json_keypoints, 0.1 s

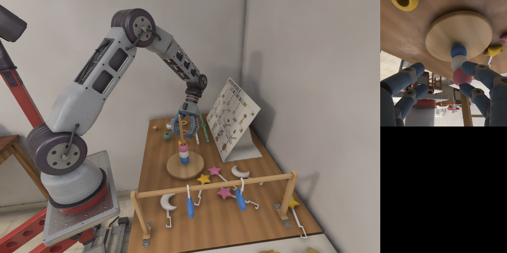R 726 114 886, -54 -35 -76, 53 -85 1, 52, tips 18 -35 147, 18 34 146, -18 33 147, -18 -33 147. Base. Camera 457 -575 1382, 35 77 -53, 89 -45 -8
{"arm": {"points": [791.2, 156.0, 977.5, 706.9, 144.5, 885.4, 745.3, 83.5, 886.1], "thumb": [18.4, -34.5, 146.6], "index": [18.4, 33.6, 146.5], "middle": [-18.4, 33.0, 146.6], "ring": [-18.4, -32.9, 146.5]}, "base": [0.0, 0.0, 0.000]}

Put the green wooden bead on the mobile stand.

{"arm": {"points": [782.0, 228.5, 962.5, 697.9, 208.3, 872.1, 742.0, 152.1, 871.7], "thumb": [18.3, -34.4, 146.6], "index": [18.4, 33.5, 146.4], "middle": [-18.4, 33.7, 146.6], "ring": [-18.4, -33.6, 146.5]}, "base": [-0.1, -0.1, 0.000]}
